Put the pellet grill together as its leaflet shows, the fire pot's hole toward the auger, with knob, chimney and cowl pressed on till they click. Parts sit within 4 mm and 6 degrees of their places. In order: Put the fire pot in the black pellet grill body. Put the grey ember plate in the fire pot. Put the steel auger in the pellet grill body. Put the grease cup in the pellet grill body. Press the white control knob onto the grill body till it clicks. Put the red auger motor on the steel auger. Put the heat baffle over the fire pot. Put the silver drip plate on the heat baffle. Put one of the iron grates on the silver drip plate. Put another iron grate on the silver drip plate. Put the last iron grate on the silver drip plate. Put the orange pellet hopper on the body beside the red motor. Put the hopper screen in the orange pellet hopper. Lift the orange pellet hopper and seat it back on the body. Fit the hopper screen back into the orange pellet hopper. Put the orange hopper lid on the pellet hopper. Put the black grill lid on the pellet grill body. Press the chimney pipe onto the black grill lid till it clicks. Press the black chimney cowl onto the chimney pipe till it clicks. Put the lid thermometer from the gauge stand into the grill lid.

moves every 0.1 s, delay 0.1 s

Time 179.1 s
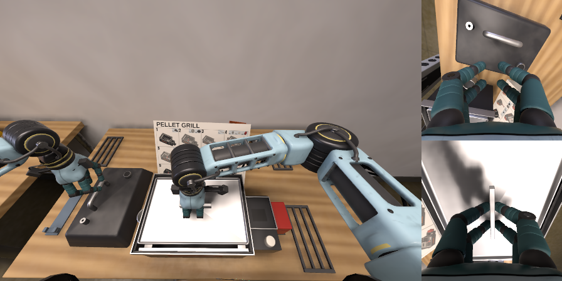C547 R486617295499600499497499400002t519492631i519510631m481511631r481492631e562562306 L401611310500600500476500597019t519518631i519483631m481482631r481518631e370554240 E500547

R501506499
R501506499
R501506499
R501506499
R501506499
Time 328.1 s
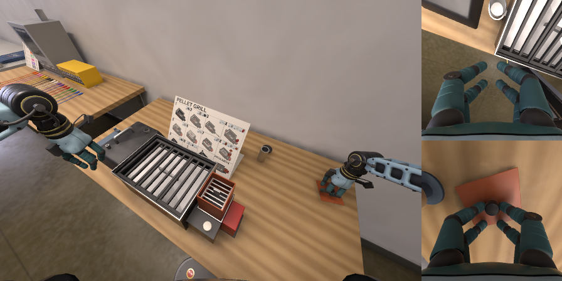C547 R632658325500600500450501413021t519482631i519519631m481516631r481484631e620558263 L402597323500600500598500480015t519516631i519485631m481485631r481515631e371550253 E500547

Rt500509495i500483492m500486493r500514493
Ri500485494
R500497499t500512496i500483494m500490496r500510496
R500491499m500494498
R499481499i500483494
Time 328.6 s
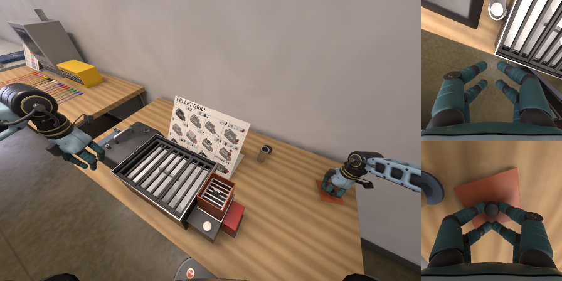C547 R632657325500600501450501413018t519484630i519518630m481506626r481494626e620558263 L402597323500600500598500480015t519516631i519485631m481485631r481515631e371549253 E500547

R493469498i500482493r500506498
R484458497500501500500
R469451495500502500500
R453450492499503500500
R438452490499504500500
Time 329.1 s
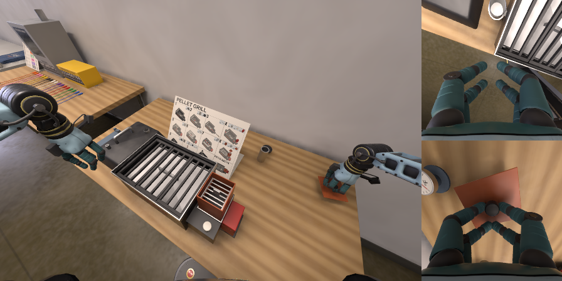C547 R625643325500600501449501414018t519484630i519518630m481507626r481494627e623554255 L402597323500600500598500480015t519516631i519485631m481485631r481515631e371550253 E500547

R428456488499504500500
R422459488500505500500
R419461487500505501500
R418462487500505501500
R417462487499505501500e495489520 Le500501501
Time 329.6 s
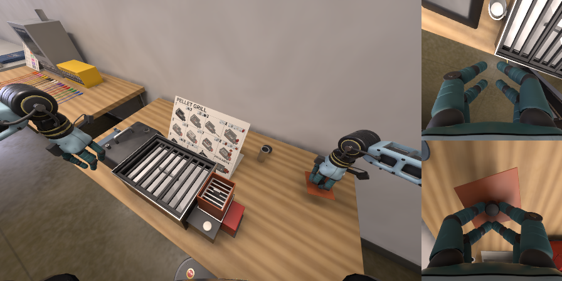C547 R597628321501600501444502417018t519484630i519518630m481507626r481494627e624553251 L402597323500600500598500480015t519516631i519485631m481485631r481515631e371549253 E500547

R417462486499505501500e492485528
R417462486499505501500
R418462486499505501500
R418462485499505501500
R418462486499505501500
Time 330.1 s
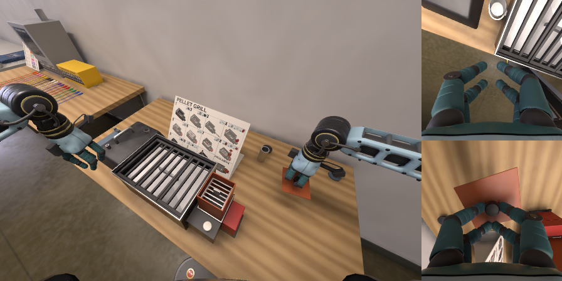C547 R566613317501600501438501421018t519484630i519518630m481507626r481494627e620547264 L402597323500600500598500480015t519516631i519485631m481485631r481515631e371550253 E500547

R417462486499505501500
R417462486499505500500e458470556
R417463485499505501500e451470554
R417463485499505501500e443468551
R417463485500505501500
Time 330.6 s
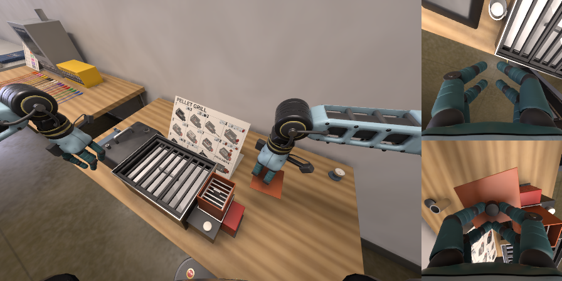C547 R535599313501600501433501425018t519484630i519518630m481507626r481494627e605536284 L402597323500600500598500480015t519516631i519485631m481485631r481515631e371550253 E500547

R419464485500505501500
R421468486500504501500
R429481487499504501500
R442499489
R458518491499502502500
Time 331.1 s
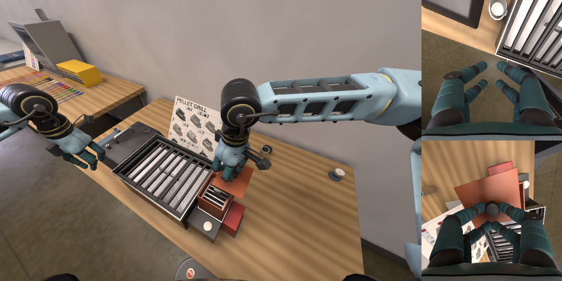C547 R507590309502600500429501429018t519484630i519518630m481507626r481494627e582528298 L402597323500600500598500480015t519516631i519485631m481485631r481515631e372550253 E500547

R475532494
R487534496500501502500
R495528497
R498518497
R500509498
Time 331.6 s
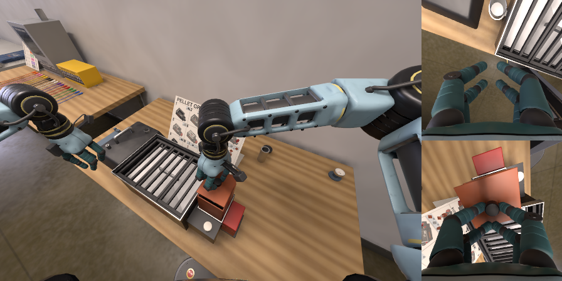C547 R500600308500600500428500430018t519484630i519518630m481507626r481494627e575532301 L402597323500600500598500480015t519516631i519485631m481485631r481515631e371550253 E500547

hold
hold
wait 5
R502499499
hold
hold
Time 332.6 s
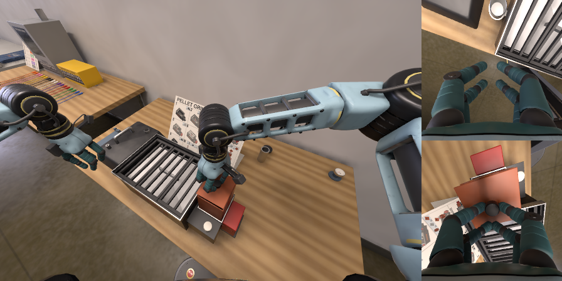C547 R500601308500600500428500430018t519484630i519518630m481507626r481494627e576532301 L402597323500600500598500480015t519516631i519485631m481485631r481515631e371550253 E500547

hold
R501500498
R501500497501501500500
R502501496502501500500
R502502496
R502502497
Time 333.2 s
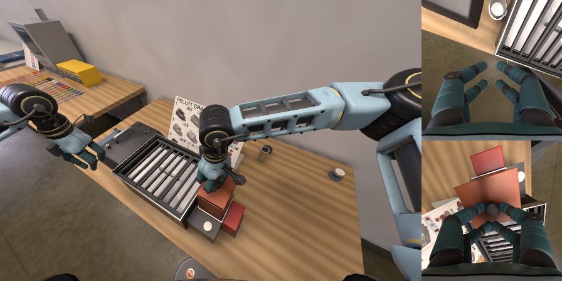C547 R501602307500600501428501431018t519484630i519518630m481507626r481494627e576532301 L402597323500600500598500480015t519516631i519485631m481485631r481515631e371550253 E500547

R501504498
R501505499t500510496i500481492
R501506499
R501507499
R501507499
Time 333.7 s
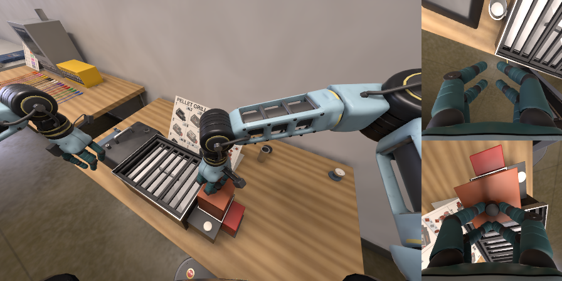C547 R501604307500600502428501431018t519484630i519518630m481507626r481494627e576533301 L402597323500600500598500480015t519516631i519485631m481485631r481515631e371550253 E500547

R501507499
R501505499
hold
hold
hold
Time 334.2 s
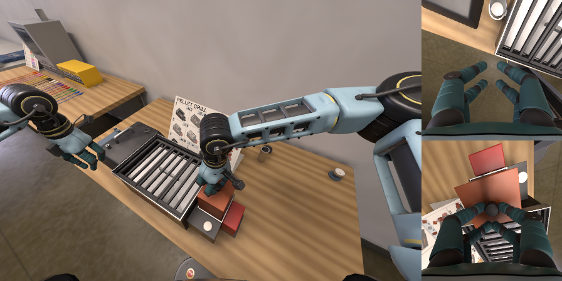C547 R501606307500600501428501431018t519483630i519517630m481507626r481494627e575534302 L402597323500600500598500480015t519516631i519485631m481485631r481515631e371550253 E500547

R501499499
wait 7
Rt500508498i500487495m500496498r500504498
Rt500502500i500496499m500499500r500500499
Rt500499500i500501500m500502500r500498500
R501500499t500497499i500503500m500504500r500496500
Rt500495500i500505500m500508501r500493501
Rt500493500i500507500m500512503r500487503
Rt500496501i500505501m500512504r500487504
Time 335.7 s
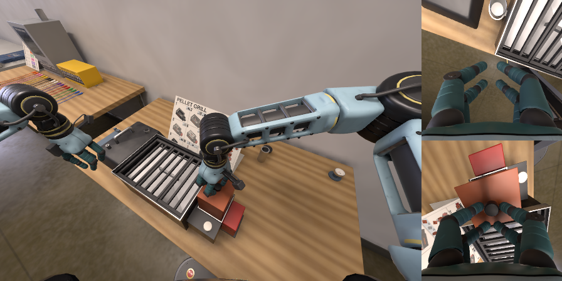C547 R501606307500600502428501431029t519477630i519522630m481514628r481487628e575534302 L402597323500600500598500480015t519516631i519485631m481485631r481515631e371550253 E500547

Rm500510503r500490503
Rr500494502
Rm500504501r500496501
R501496499
R502487499t500499500
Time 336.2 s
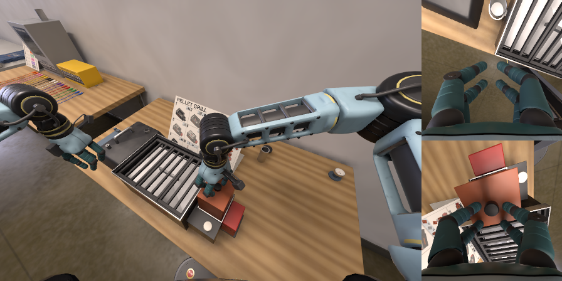C547 R501605307500600502428501431034t519476631i519525631m481524631r481476631e575534302 L402597323500600500598500480015t519516631i519485631m481485631r481515631e371550253 E500547

R504476499
R512466499
R523463499
R542469500
R559481500
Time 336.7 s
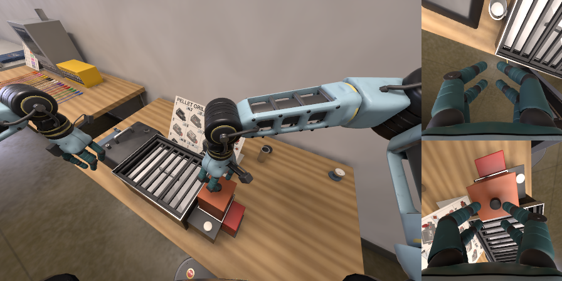C547 R506595307500600502428501431035t519475631i519525631m481524631r481476631e582530298 L402597323500600500598500480015t519516631i519485631m481485631r481515631e372550253 E500547

R576494501
R585504500
R591510500499501499500
R592512500
R593513500
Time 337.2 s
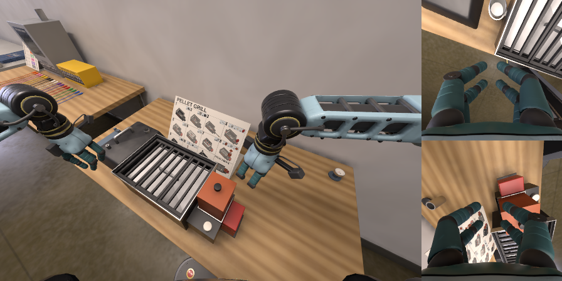C547 R536595308499600502427501431035t519475631i519525631m481524631r481476631e608536281 L402597323500600500598500480015t519516631i519485631m481485631r481515631e371550253 E500547

R593514499498500499500
R594514499
R594514499
R593514499499500498500
R590514499
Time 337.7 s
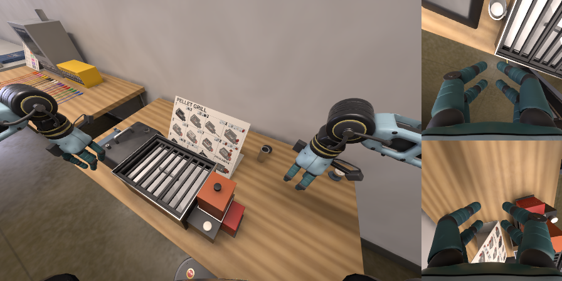C547 R567599309498600501427499431035t519475631i519525631m481524631r481476631e622546258 L402597323500600500598500480015t519516631i519485631m481485631r481515631e371550253 E500547

R580512499
R566510499
R546507498
R529504499
R515502499
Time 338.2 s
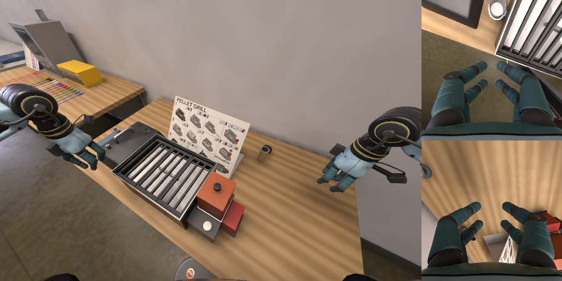C547 R594603308499600500428500431035t519475631i519525631m481524631r481476631e625553238 L402597324500600500598500480015t519516631i519485631m481485631r481515631e371550254 E500547

R507501499
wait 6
R499500499
hold
hold
hold
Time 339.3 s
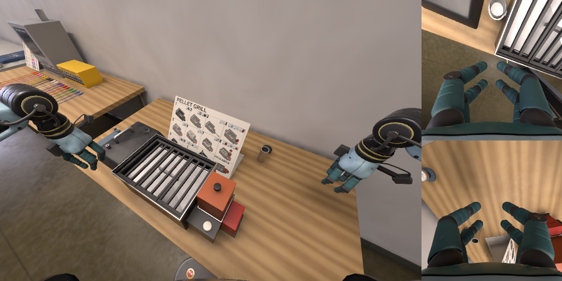C547 R595604308500600500427500431035t519475631i519525631m481524631r481476631e625553238 L402597324500600500598500480015t519516631i519485631m481485631r481515631e371550254 E500547

B501501500
B507507500
B517517500
B528527499
B537535499
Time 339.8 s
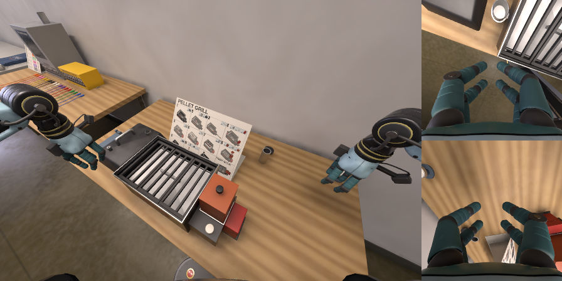C547 R595604309500600501427500431035t519475631i519525631m481524631r481476631e623553240 L401596324500600501598500480015t519516631i519485631m481485631r481515631e369550255 E500547

B542541499
B543542499
B540538499
B534532499
B524523500
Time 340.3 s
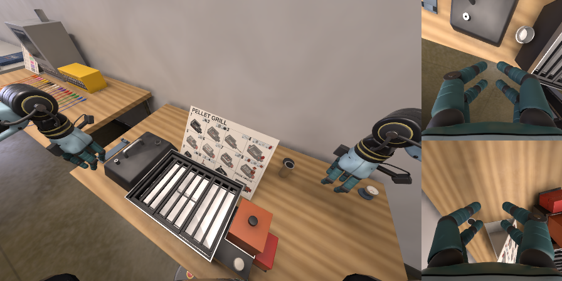C547 R596603308501600500427500431035t519475631i519525631m481524631r481476631e626553237 L402597323501600500598499480015t519516631i519485631m481485631r481515631e372550252 E500547

B511511500
hold
hold
hold
hold
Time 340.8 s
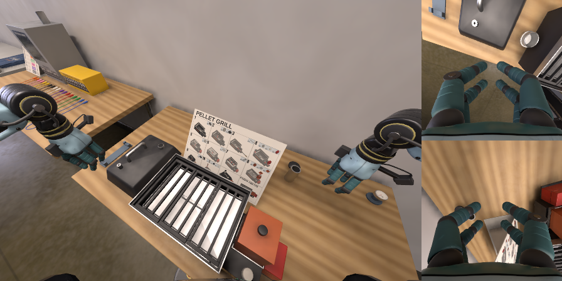C547 R595603308500600501427500431035t519475631i519525631m481524631r481476631e624554239 L402596324500600501598500480015t519516631i519485631m481485631r481515631e370550254 E500547

hold
R498499501
hold
hold
hold
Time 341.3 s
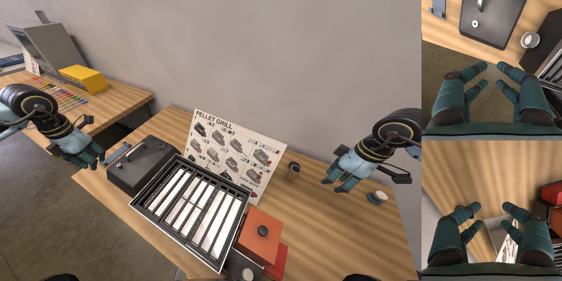C547 R595603308500600500427500431035t519475631i519525631m481524631r481476631e625553238 L402597323500600500598500480015t519516631i519485631m481485631r481515631e371550253 E500547

hold
hold
hold
hold
L500501501t500503500i500496500m500496500r500504500
L501504506500502500500t500509500i500491500m500491500r500509500
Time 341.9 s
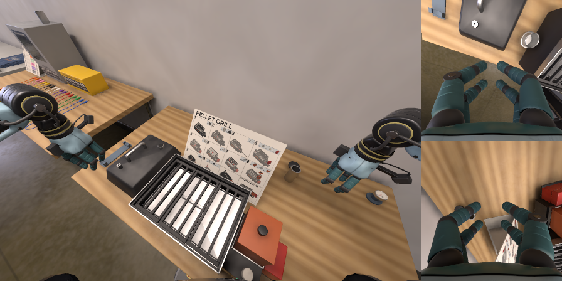C547 R595603308500600500427500431035t519475631i519525631m481524631r481476631e625553238 L402597323500600500598500480015t519516631i519485631m481485631r481515631e371550254 E500547

L502511519500505500500t500508500
L503518534500508500500m500494500
L504528553500512500500
L505537568500515500500
L506543579501518500500
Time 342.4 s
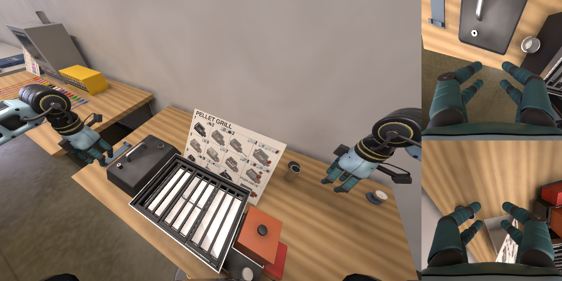C547 R595603309500600500427500431035t519475631i519525631m481524631r481476631e625553238 L403601332501600499597499474032t519524631i519476631m481476631r481524631e373549262 E500547

L507545581502519501500
L507541574502517501500
L506534562502514501500
L505524543502510501500
L503515527503507501500
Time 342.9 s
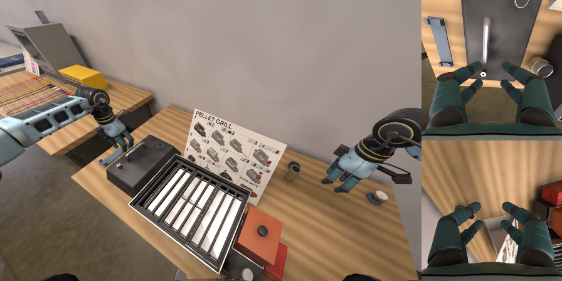C547 R595603308500600500427500431035t519475631i519525631m481524631r481476631e625553237 L406618362501600498588498452032t519524631i519476631m481476631r481524631e391554289 E500547

hold
L500503506502502500500
hold
hold
hold
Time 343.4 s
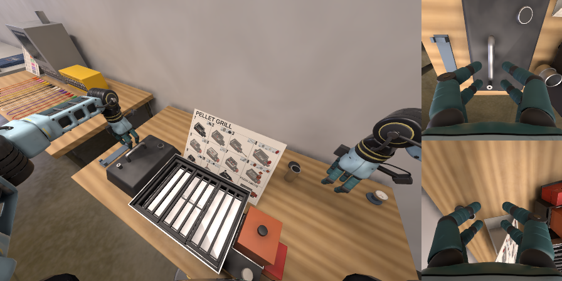C547 R595603308500600500427500431035t519475631i519525631m481524631r481476631e625553237 L406621367500600500586500448032t519524631i519476631m481476631r481524631e394555292 E500547

hold
hold
L499502499t500499500
L499506499t500495498i500507498m500507498r500493498
L500515500t500497500i500503500m500503500r500497500
L500524500t500494499i500509498m500509498r500491498
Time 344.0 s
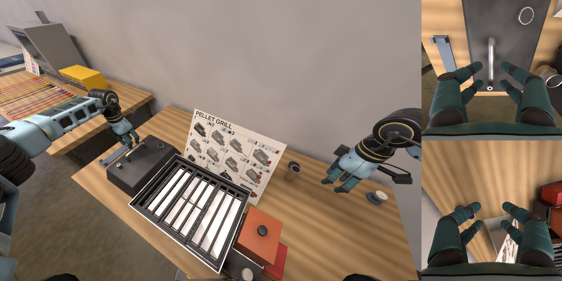C547 R595603308500600500427500431035t519475631i519525631m481524631r481476631e625553238 L406622368500600500586500448025t519521630i519479630m481479630r481521630e394556292 E500547

L500532500501500501500t500501501i500499501m500499501r500501501e507510505
L499536500
L500536499
L500532499t500501500
L500524499
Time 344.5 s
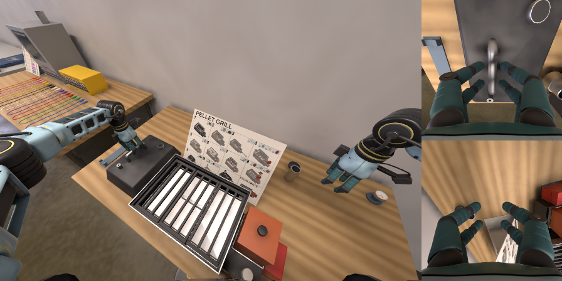C547 R595604308500600500427500431035t519475631i519525631m481524631r481476631e625553237 L406635368500600500586500448027t519522631i519479631m481479631r481521631e397561294 E500547

L500515499
hold
hold
hold
hold
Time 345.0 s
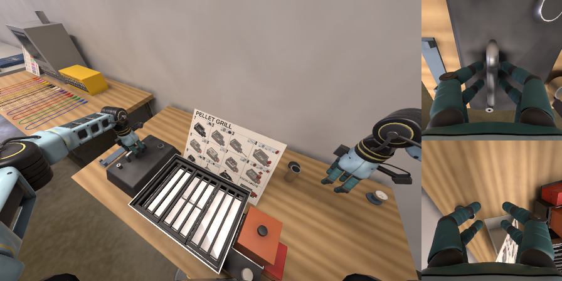C547 R595604308500600500427500431035t519475631i519525631m481524631r481476631e625553237 L406639368499600501586501448027t519522631i519479631m481478631r481521631e398562294 E500547

Lt500495500i500505500m500505500r500495500
hold
Lt500495500i500505500m500505500r500495500
Lt500495500i500505500m500505500r500495500
Lt500495500i500505500m500505500r500495500
Lt500495500i500505500m500505500r500495500
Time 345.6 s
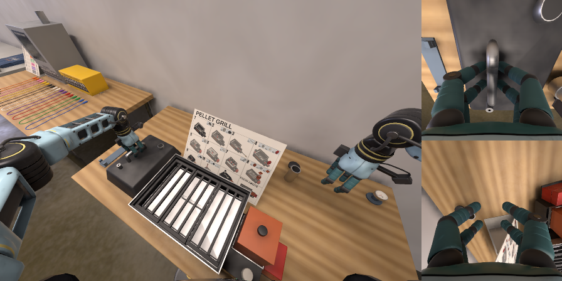C547 R595604308500600500427500431035t519475631i519525631m481524631r481476631e625553237 L406639368499600501586501448012t519514631i519486631m481485631r481514631e398562294 E500547

Lt500495500i500505500m500505500r500495500
Lt500495500i500505500m500505500r500495500
Lt500495500i500505500m500505500r500495500
Lt500495500i500505500m500505500r500495500
Lt500499500i500501500m500501500r500499500
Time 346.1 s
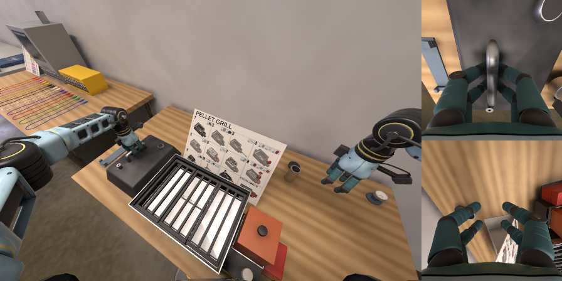C547 R595604308500600500427500431035t519475631i519525631m481524631r481476631e625553237 L406639368499600501586501448000t519506631i519492631m481493631r481507631e398562294 E500547

L501497498t500492496i500512494m500512494r500488494
L503494496t500482490i500527484m500526484r500474484
L507489494t500479488i500530480m500530480r500470480
L512484492i500530480
L517478489t500474482i500538468m500538468r500463469
L521473486
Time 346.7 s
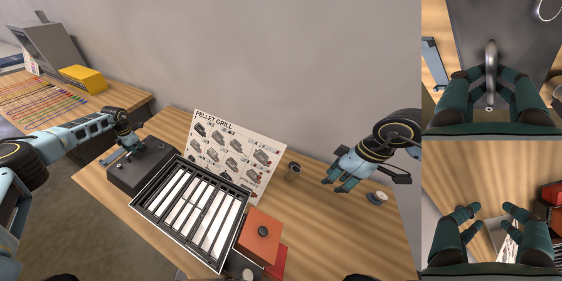C547 R595603308500600500427500431035t519475631i519525631m481524631r481476631e626553237 L409637366499600501586501448000t519504630i519495630m481495630r481504630e396560292 E500547

L523470485
L523471485m500537469
L521476487
L517480489
L512485492
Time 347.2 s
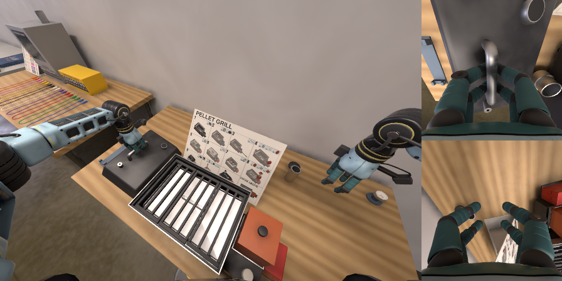C547 R595603308500600500427500431035t519475631i519525631m481524631r481476631e625553237 L416629361499600501585501448000t519504630i519495630m481495630r481504630e392557289 E500547

L507486495
L503479497
L501467498
L501448498
L501431498
